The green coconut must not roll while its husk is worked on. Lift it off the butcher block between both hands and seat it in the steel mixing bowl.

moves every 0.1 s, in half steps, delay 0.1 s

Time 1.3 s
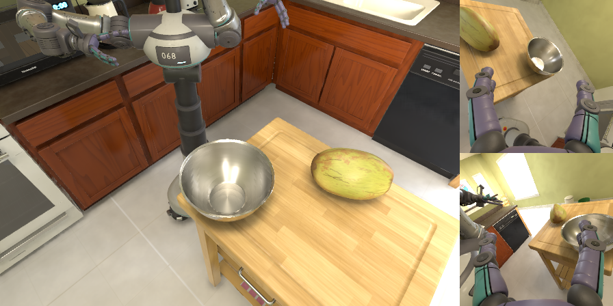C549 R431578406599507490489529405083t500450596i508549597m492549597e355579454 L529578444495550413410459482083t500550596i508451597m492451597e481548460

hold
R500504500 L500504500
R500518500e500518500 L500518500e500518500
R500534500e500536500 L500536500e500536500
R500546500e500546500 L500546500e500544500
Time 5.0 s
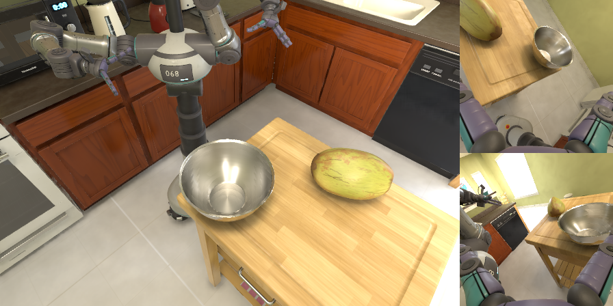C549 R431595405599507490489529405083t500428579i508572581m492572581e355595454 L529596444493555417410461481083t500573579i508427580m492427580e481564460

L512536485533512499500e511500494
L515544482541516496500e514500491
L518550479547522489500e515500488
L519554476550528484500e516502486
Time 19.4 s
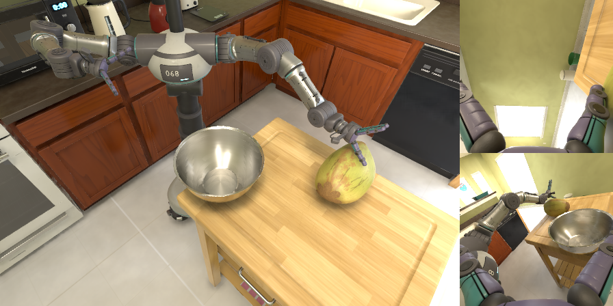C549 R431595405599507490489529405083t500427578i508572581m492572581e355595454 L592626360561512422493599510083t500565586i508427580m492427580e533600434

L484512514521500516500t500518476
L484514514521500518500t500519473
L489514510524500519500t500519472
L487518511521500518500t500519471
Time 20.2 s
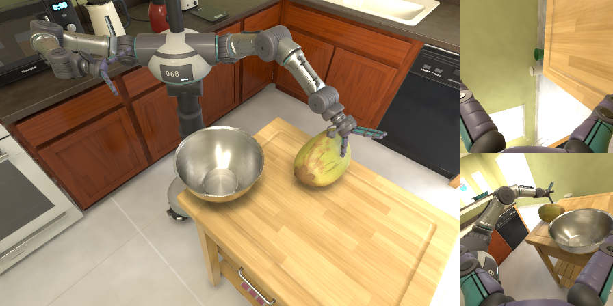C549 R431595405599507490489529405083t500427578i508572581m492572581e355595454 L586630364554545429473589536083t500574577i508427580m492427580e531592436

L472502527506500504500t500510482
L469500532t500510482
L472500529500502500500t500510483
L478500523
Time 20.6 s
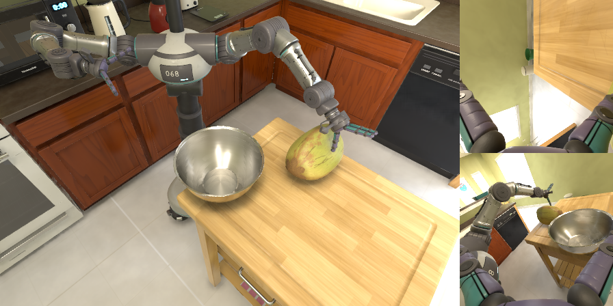C549 R431595405599507490489529405083t500427578i508572581m492572581e355595454 L580631370552550431470587540083t500574577i508427580m492427580e528584439

L485500516t500509483
L495500504t500509484
L506500494t500509484
L512500487
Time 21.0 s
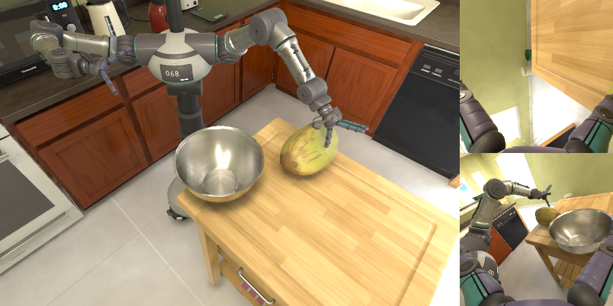C549 R431595405599507490489529405083t500427578i508572581m492572581e355595454 L579631371552550431470587540083t500574577i508427580m492427580e527583440

L516498486t500503496
L516494486
L516486486t500501500
L514476486t500500501
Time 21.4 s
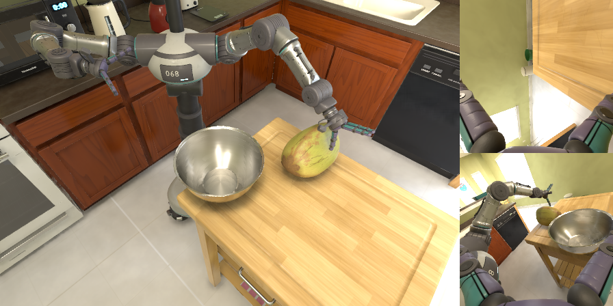C549 R431595405599507490489529405083t500427578i508572581m492572581e355595454 L582630368552550431470587540083t500574577i508427580m492427580e529587438

L511470490
L508466493t500502498
L506466494
L505478496
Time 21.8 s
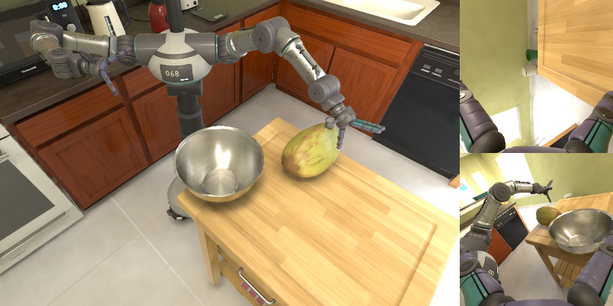C549 R431595405599507490489529405083t500427578i508572581m492572581e355595454 L584623366552550431470587540083t500573579i508427580m492427580e529587438

hold
hold
hold
L495504504509510497500t500497503i500503503m500503503
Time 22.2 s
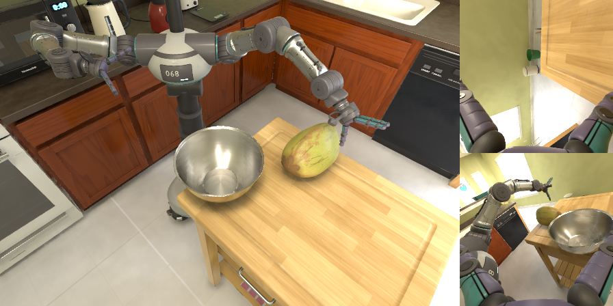C549 R431595405599507490489529405083t500427578i508572581m492572581e355595454 L585622365552550431470587540083t500573579i508427580m492427580e530587438

L493506509519520493500t500494506i500506506m500506506
L491508512523524492500t500490509i500510508m500510508
L492510513524524491500t500491507i500509506m500509506
L492508513524524491500i500505503m500505503
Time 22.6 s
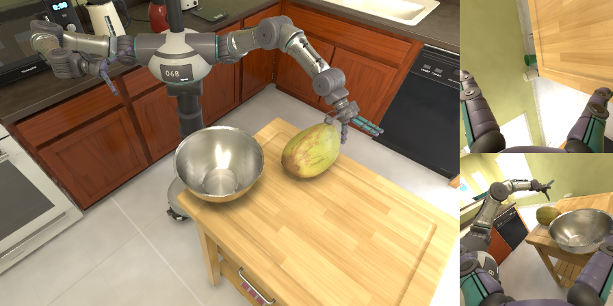C549 R431595405599507490489529405083t500427578i508572581m492572581e355595454 L583624368544558432483580557083t500564588i508437589m492437589e533587441

L490508512524526491500i500502500m500502500
L490508512524526491500t500501499i500498498m500498498
L491508512524526491500t500483508i500511504m500511504
L491508512524526491500t500498502i500489490m500489490
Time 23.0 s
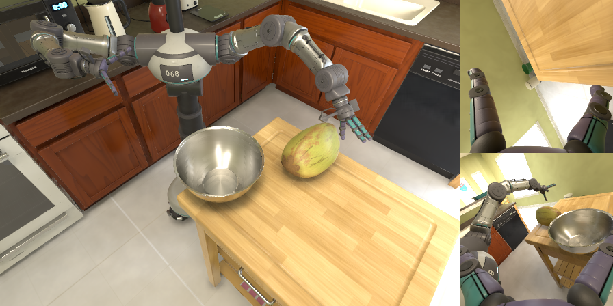C549 R431595405599507490489529405083t500427578i508572581m492572581e355595454 L581626370535568436501568573083t500560590i508442593m492442593e535587444

L490510512524524491500t500496503i500491493m500491493
L490510512524524491500t500499501i500492494m500492494
L490508512526526491500t500495503i500503501m500503501
L491508512526526491500i500508505m500508505
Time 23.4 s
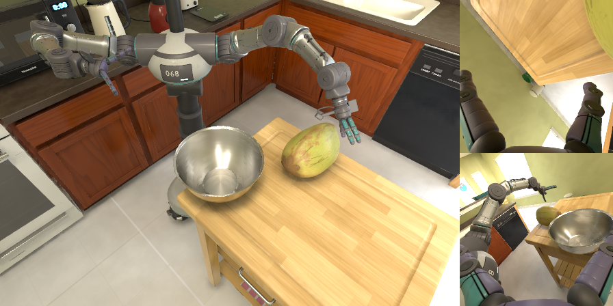C549 R431595405599507490489529405083t500427578i508572581m492572581e355595454 L578628373529577444520553583083t500554594i508437588m492437588e536588444

L491510512524524491500t500496502i500509505m500509505
L490510512524524491500i500510506m500510506
L490508512524526491500t500495502i500505503m500505503
L490508512524526491500t500476505i500517506m500517506
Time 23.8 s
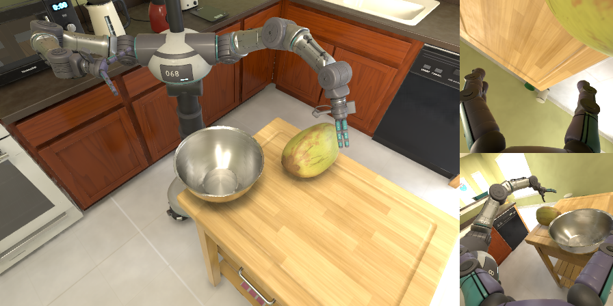C549 R431595405599507490489529405083t500427578i508572581m492572581e355595454 L576630376525585454540535585083t500550596i508447594m492447594e536589442

L490510512524524491500t500501499i500500501m500500501
L489510510526524491500t500505498i500502501m500502501
L489508510526526491500t500512497i500497500m500497500
L490510512524526491500
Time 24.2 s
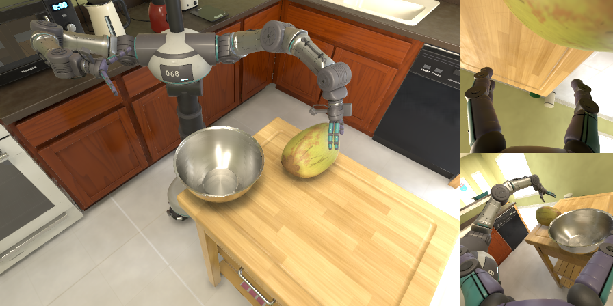C549 R431595405599507490489529405083t500427578i508572581m492572581e355595454 L574632378523591466558515580083t500548596i508450596m492450596e535591440

L491516512523524492500
L494532506517516494500i500501500m500501500
L497548503509508497500
L500548500504504499500
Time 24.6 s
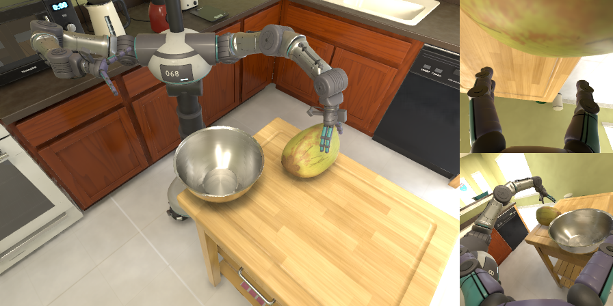C549 R431595405599507490489529405083t500427578i508572581m492572581e355595454 L572639380524594475568502573083t500550596i508451597m492451597e534593438

L502536499
L500520500
hold
hold
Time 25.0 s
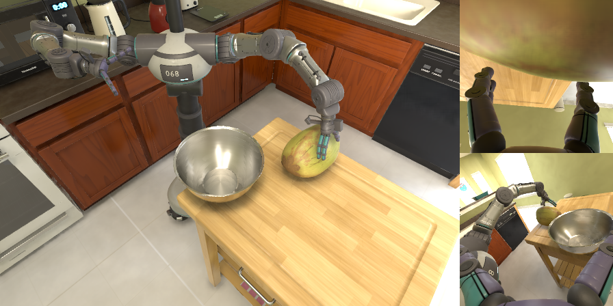C549 R431595405599507490489529405083t500427578i508572581m492572581e355595454 L573645380524594475568502573083t500550596i508451597m492451597e535594438

hold
Rt500503503i500498502m500498502 L494500506
R503502501t500506506i500494505m500494505 L488500515500498500500
R518510508500500506500t500509508i500491507m500491507 L482498521503494501500
R537520514498500513500t500509507i500491506m500491506 L478498523503492503500
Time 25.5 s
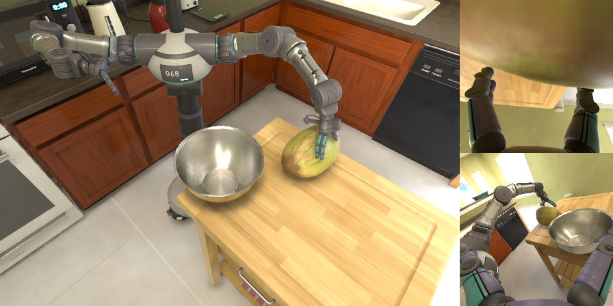C549 R431595406599508490488529405083t500431583i508568585m492568585e356594454 L571645382524594476567502574083t500550596i508451597m492451597e534590440

R550528520498500518500i500495503m500495503 L473500527506488506500
R560532525499500522500i500498500m500498500 L468502530507484508500
R570538528499500526500t500499499i500502498m500502498 L463504534507482508500t500496502i500501501
R575542531498500529500t500517508i500489504m500489504 L459502538507480508500t500495502
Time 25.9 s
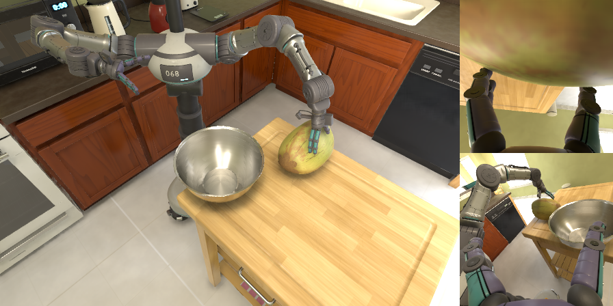C549 R443602410597522490484527405083t500439588i508559592m492559592e362587451 L565644388522596482560501580083t500553595i508450596m492451597e531584443

R579544531498500529500t500502502i500511490m500511490 L454502542508480510500
R582546532499500528500t500504503i500508493m500508493 L452502545508478510500i500503501
R582546532499500528500t500501501i500508494m500508494 L452502543509476512500t500496501
R582546532498500529500t500505503i500497501m500497501 L451502541509476512500i500505502
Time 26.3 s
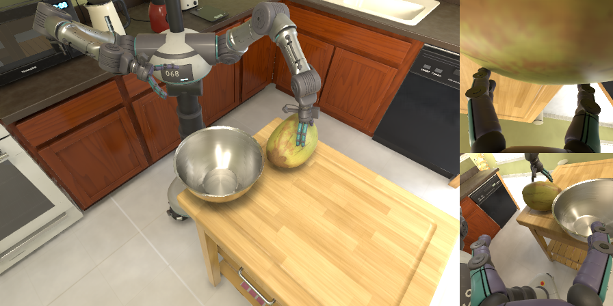C549 R461612417590542490479522405083t500443592i508564588m492564588e377577445 L555644397518598490547500588083t500551596i508448596m492451597e526576446

R582546532498500529500i500492505m500492505 L456502537509476512500
R581546530498500529500t500504503i500489507m500489507 L461500533507478512500t500496502
R581550524499500526500i500489507m500489507 L466500529507480512500i500506503
R580554516498500524500t500516505i500490505m500490505 L470500528506480511500i500507503
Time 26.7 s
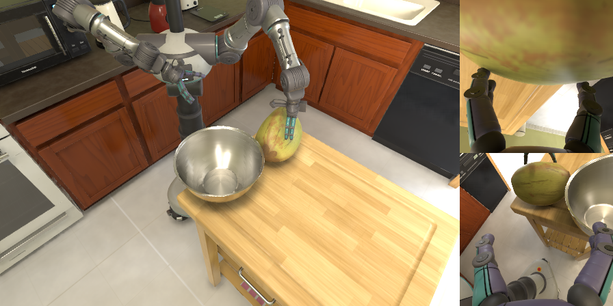C549 R479623423579561489475515404083t500449596i508556593m492556593e402569443 L547644404511599498532498595083t500550596i508448595m492451597e523572449

R573556508499500522500t500501500i500501500m500501500 L471502525505482509500i500508503
R566554502500500517500i500500501m500500501 L474506522503486508500i500510504
R558548496498500513500t500498499i500495503m500495503 L477504519503488508500i500511504
R548542491500500511500t500521503i500478506m500478506 L479506518505490507500i500513505
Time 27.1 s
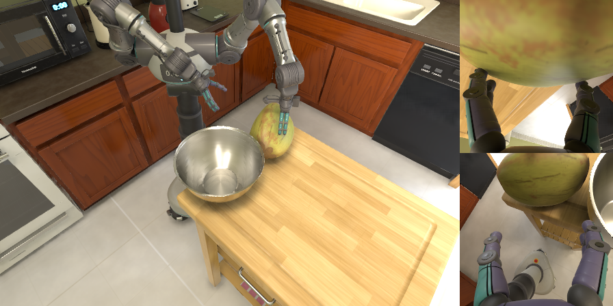C549 R494635425569572489474511404083t500452597i508553595m492553595e425572444 L541643409505600501520498598083t500549596i508445594m492451597e521570452

R537536491499500509500t500498499i500497501m500497501 L482510515504492505500i500515506
R528528494 L487510511503494503500i500516506
R516514496499500503500 L490510508t500498501i500517507
Li500519507
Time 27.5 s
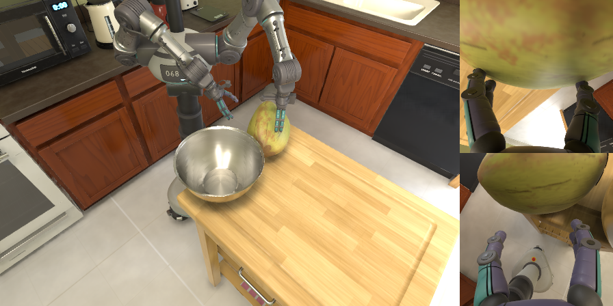C549 R502643423565575489473509404081t500454597i508546598m492546598e434576445 L539643411501600503514497599083t500549596i508445594m492451597e521569453

Li500520507
Li500521507
Li500522507
Li500523507
L497510503503500501500i500524507
Li500525507
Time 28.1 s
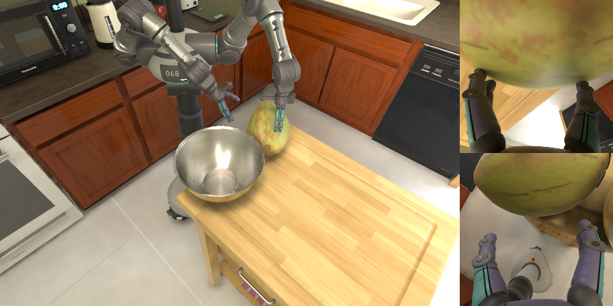C549 R502643423565575488473508404083t500450596i508549597m492549597e434576445 L538643411501600503514497599083t500550596i508446594m492451597e521569453

Li500526507
Li500527507
Li500527507
Li500528507
R502502499 L503510503i500528507
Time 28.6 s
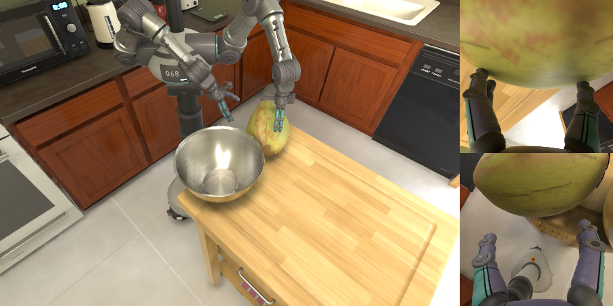C549 R502643423565575488473508404083t500450596i508549597m492549597e434576445 L538643411501600502513498599083t500551596i508447595m492451597e521569453

R506510500 L511510502i500529507
R510516498 L517508500
R509518497e504518482 L517508500i500529506
R510518498e499522475 L518504498
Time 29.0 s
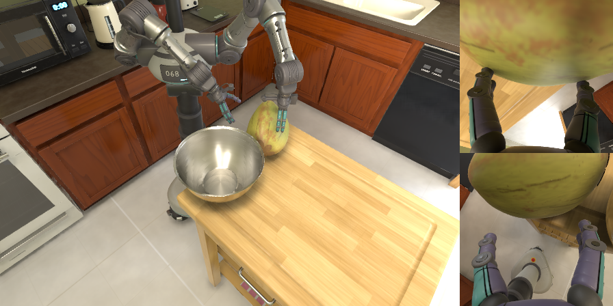C549 R504646422564576488473508404083t500450596i508549597m492549597e435579443 L541644411501600503513497599083t500549597i508460600m492451597e523570452

R512516498e499524475 L518504498i500516502
R512516498e500524477 L518506498503502501500t500499500i500511501
R512516498e500524477 L517508500503500508500t500501499i500505500
R509514497e502520482 L517512500503500514500t500502499i500499500
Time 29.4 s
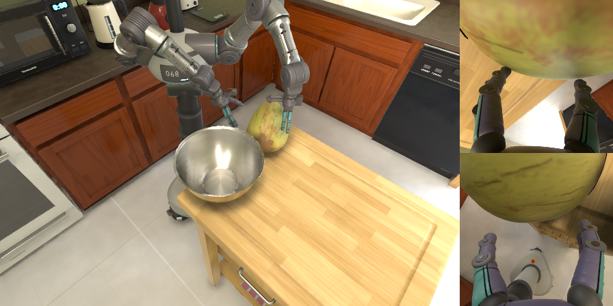C549 R506649422565575488473508404083t500450596i508549597m492549597e435584437 L545645410499600504514496599076t500547597i508470602m492451597e526573452

L520518497504500518500i500493499
L524520496506498521500i500484497
L526522497505496526500t500501500i500483496
L529524498506498528500i500486496
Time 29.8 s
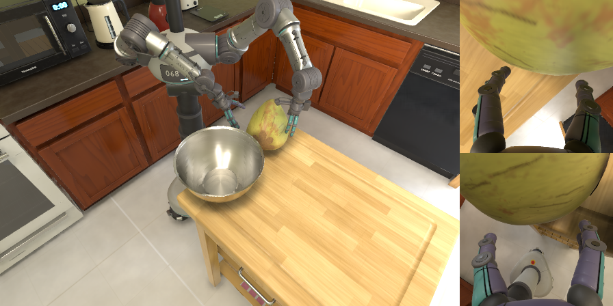C549 R507650421565575488473508404083t500450596i508549597m492549597e435585436 L549648410484599507513495599082t500550596i508462600m492451597e535581450

L531526497506498528500
L529524498505496526500
L525522499504496524500
L521518499505498519500
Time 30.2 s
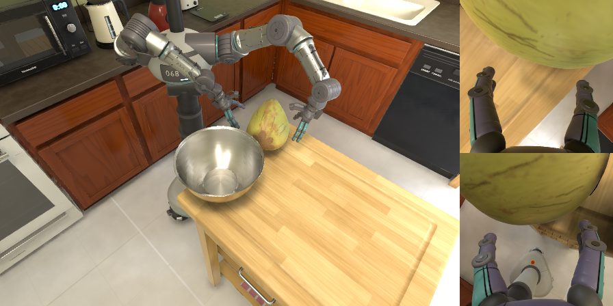C549 R507650421565575488473508404083t500450596i508549597m492549597e435585437 L555654409464593510512493599083t500550596i508451597m492451597e542593447

L517514500503500514500
L511510500502500510500
L504504501
hold
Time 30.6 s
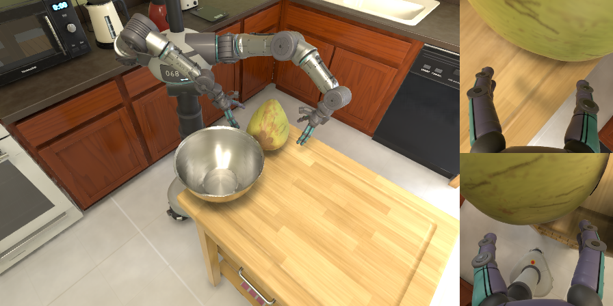C549 R507650421565575488473508404083t500450596i508549597m492549597e435585437 L558657409455589512512493599083t500550596i508451597m492451597e544600444

hold
hold
R501508502498502501500e500508494 L498502501497500499500
R503518503497502499500e500518487 L494506502495502498500
R506520504497502497500e501522485 L492508503494504496500
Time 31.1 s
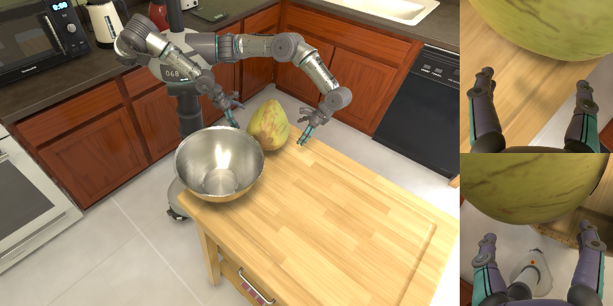C549 R507652422564575487472507404083t500450596i508549597m492549597e435587435 L558657409456589511512494599083t500550596i508451597m492451597e544599445

R506520506494504496500e501522485 L492506503494504496500
R506518504494504496500 L492506503495504498500
R508528505492506496500 L491512505492506496500
R513546508487508494500e497576461 L488516507489510493500
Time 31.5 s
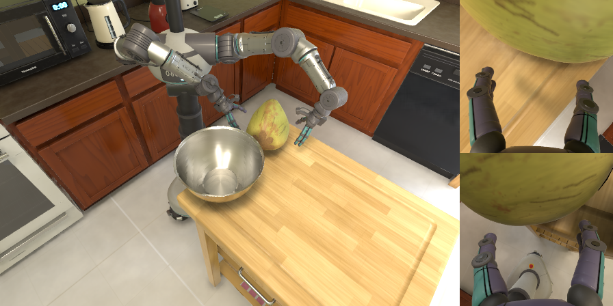C549 R509656422566573483470505405083t500450596i508549597m492549597e435594431 L557659410458590509515498599083t500550596i508451597m492451597e544596447

R517550511487510492500e497596461 L486518507487510492500
R514544510489510493500e499588475 L485516505487508494500
R514532503492506495500e502564489 L487514505493506498500
R516518498495502498500e505546496 L485512505499504504500
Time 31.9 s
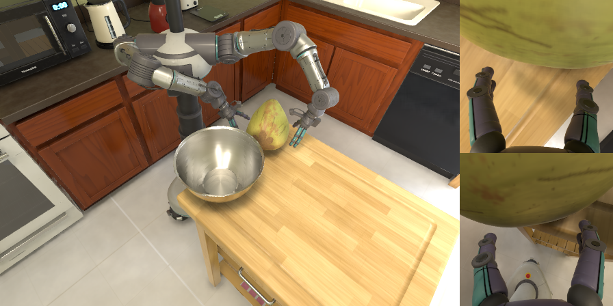C549 R512667424568568472463498407083t500450596i508549597m492549597e435612425 L553663411463593503522506597083t500550596i508451597m492451597e545594450

R516508496e506534500 L483508506503502508500
R516502496e504530501 L483506506503500508500
R514500497e504526499 L485504505500500506500
R513498495e503526501 L487502505
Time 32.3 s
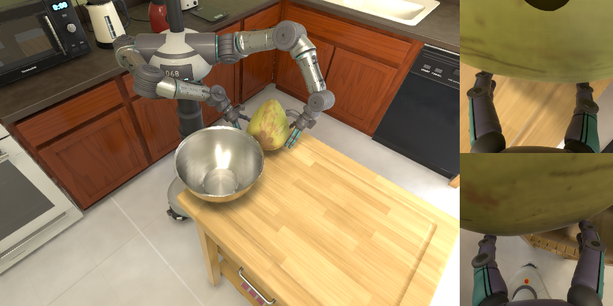C549 R515668424568568471463497407083t500449596i508549597m492549597e436618425 L550665412459591505523506597083t500550596i508451597m492451597e545595451

R511498496e498520501 L489500504501500502500
Rt500502501 Lt500499500
hold
Rt500503502i500498501 Li500502501
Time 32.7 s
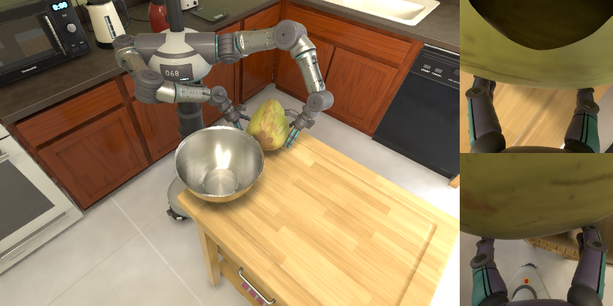C549 R516668423568568472464497407083t500448595i508551596m492549597e435621425 L550665413458591505524506597083t500551595i508449596m492451597e546594451

hold
Lt500498501i500503501
R511496496499500498500t500504502 L488500502
R511494496i500497502e508510504 L488498502501500502500
R511488496e505514502 L489492504i500504501
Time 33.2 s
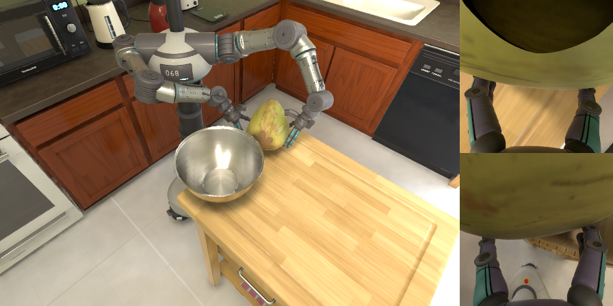C549 R516668423568568472465497406083t500448596i508552596m492549597e435622424 L550664412459591505524506597083t500551596i508449596m492451597e545594451

R510480498i500495502e505506502 L489484504i500504502
R511472500t500505502e505496502 L489478506i500505502
R511468500i500494502e505498502 L489472506t500497501
R511464500t500506502i500494503e505498502 L489468506i500505502
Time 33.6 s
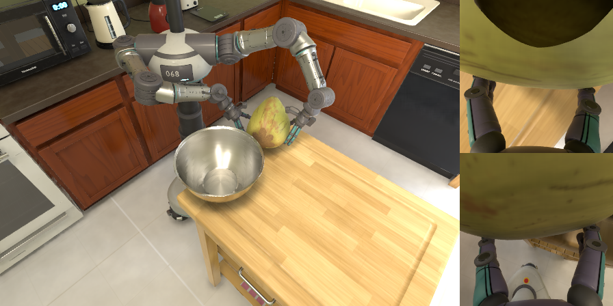C549 R516663424568568472465497406083t500448595i508552596m492549597e434622424 L550659413459591505524506597083t500551595i508449596m492451597e545592452

R510462498i500493503 L489466506
R510460498t500507502 L489468506t500497502i500506503
R510468498i500492503 L489476506t500497502
Ri500491503 L489486504
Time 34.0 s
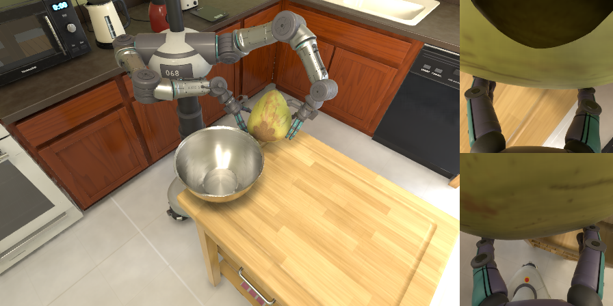C549 R517658424568568472465497406083t500448595i508552596m492549597e434619424 L551654413459591505524506597083t500551596i508449596m492451597e544588454

Rt500508503
Ri500490503 Lt500497501i500507502
Rt500509504 Lt500496501
R508488497i500490504 L486494503i500508502
R507478495500500500500t500510504i500489504 L485484501501498504500i500508503
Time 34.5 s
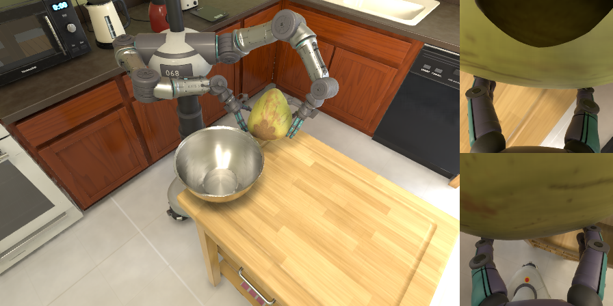C549 R517657424568568472465497406083t500448595i508551596m492549597e434619424 L551653413459591505524506597083t500551596i508450596m492451597e544588454

R505470492 L483474500e497492510
R505464490t500510504i500488504 L482470498
R503458490499500498500 L482464498499496504500
R502452489500500500500t500511504i500487504 L482458498i500509503
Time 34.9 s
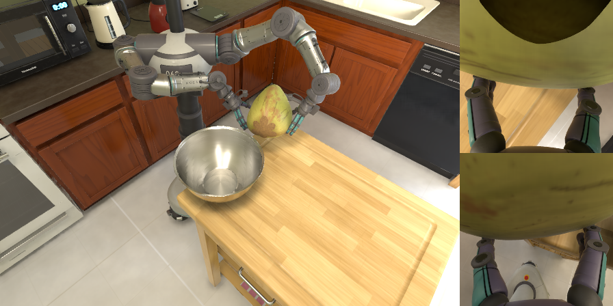C549 R515651422567569473466496406083t500448595i508551596m492549597e432615423 L550647412458590504523506597083t500551596i508449596m492451597e543586455

R502448489500500500500i500487505 L480454497
R502442487498498501500 L479450495501496502500t500495502i500510503
R498438482498498501500t500512504i500487505 L476444492499494503500
R491436476498498501500i500486505 L472442487499494504500i500510504
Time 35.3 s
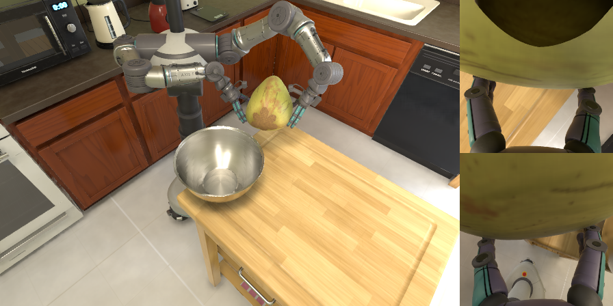C549 R513640420566571474468495405083t500449595i508552596m492549597e430608423 L548637410457590503520507598083t500551596i508450596m492451597e540582456

R486438467499498503500t500512504i500485505 L464446477499494504500i500510504
R479446459499496504500t500512504e484484497 L457454469499494504500
R472456453500496506500i500485504e479492495 L450464463498494505500i500511504
R468468446499496509500t500513504i500484504e483494495 L446476458498492505500t500495503
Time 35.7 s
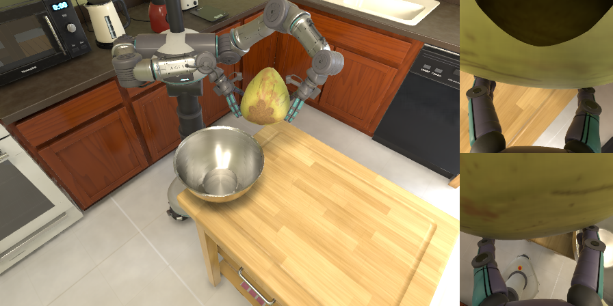C549 R507630412563574477472493404083t500449595i508551596m492549597e424605422 L542628404455589500516508598083t500551596i508449596m492451597e536580453

R467476444498496507500 L446482456498492505500
R467482444498496507500 L443488455498494505500t500494503i500511504
R465482445498496507500i500484505 L443490455498494505500t500494502
R465484445500496506500t500514505 L443492453498492505500i500512504
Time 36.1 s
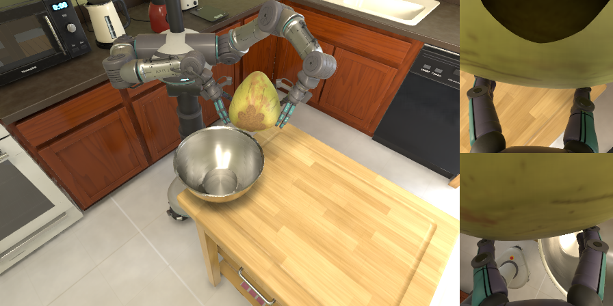C549 R497627399558579479477491403083t500449595i508551596m492549597e419604420 L533625394454588496511510599083t500550597i508449596m492451597e532580447

R466488442500496506500i500483505 L443494453498492505500t500495501
R467490444498496507500 L443496453498492505500
R468492446498496505500e502506499 L443498453498494505500
R468494448498496505500t500514504i500482505e506506500 L443498455498494505500i500513503
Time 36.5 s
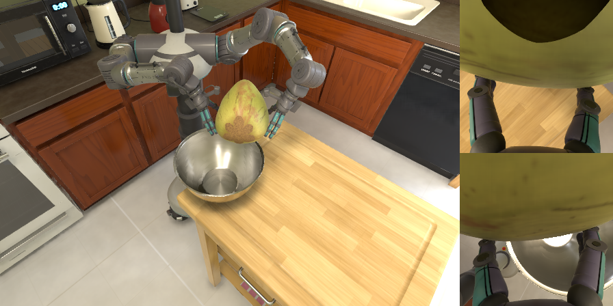C549 R487626385553583481483489402083t500449596i508550596m492549597e417605419 L522626382452587492505512599083t500550596i508450597m492451597e526583439

R470498451498496505500e511504500 L445502458498494505500
R474500456498496505500t500515504 L448506461498494505500
R479504461497498503500 L454510466498494505500
R483508466498498501500 L458514471i500513504
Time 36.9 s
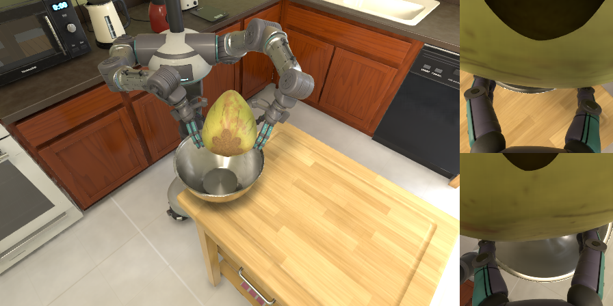C549 R479628376549585482487487402083t500449596i508550597m492549597e418606419 L515628374451586489500513599083t500550596i508450596m492451597e522587433

R486512473497498499500 L461516474499498503500
R490512478i500482504 L465514479497498503500
R494510483497500499500 L470514481497498503500
R500510487 L474514486
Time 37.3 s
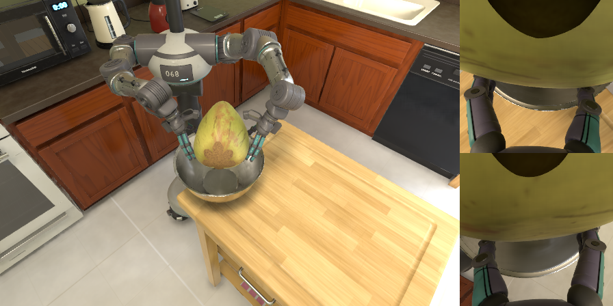C549 R474632370549586482489486402083t500450596i508549597m492549597e418608419 L510633369450586487498514599083t500550596i508450596m492451597e519592429

R504506492499500498500 L478508491
R506498498 L482500496499500503500
hold
L486494503i500514504
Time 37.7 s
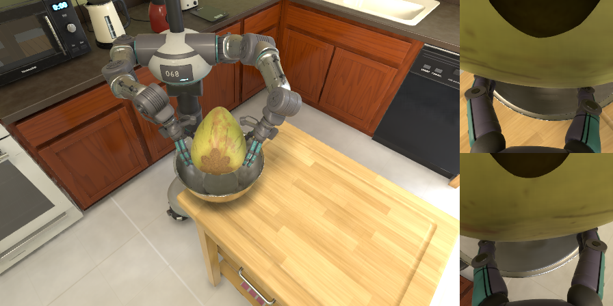C549 R473634369549586483489486402083t500450596i508549597m492549597e419609419 L510634368450586486497514599083t500550596i508450596m492451597e518593428

Rt500515505
Lt500495502i500514505
R512498504t500516505i500483505 L485502501
R513510506 L488514502
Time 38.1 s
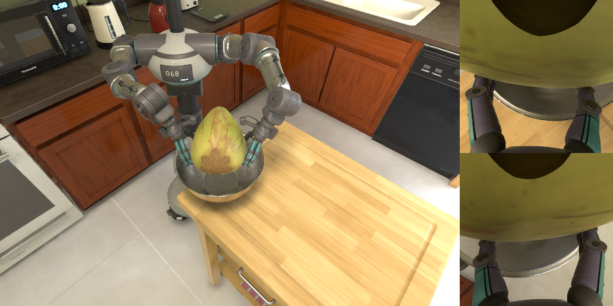C549 R473634369548586483489486402083t500449596i508549597m492549597e419609419 L509634368450586486497515599083t500550596i508450597m492451597e518593428

R513522506 L488524502501500502500
R512530504 L485532501
R512534504501500497500 L485536501503502503500
R512536504503500497500i500483504 L486538503505502502500i500514504
